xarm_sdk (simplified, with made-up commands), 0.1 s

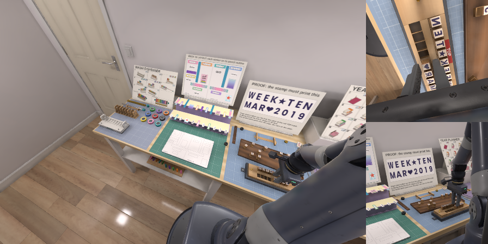R 382 -177 61, 1 0 -100, 100 0 1, 24. Base. Camera 16 181 686, 65 24 -72, 35 -94 0
arm.set_servo_cartesian([381.7, -176.8, 60.9, 179.4, 0.1, 89.9])
arm.set_gripper_position(186)
base.move(0.0, 0.0, 0.0)

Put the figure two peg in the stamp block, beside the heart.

arm.set_servo_cartesian([400.9, -187.7, 68.7, 179.5, 0.1, 98.9])
base.move(0.0, 0.2, 0.0)
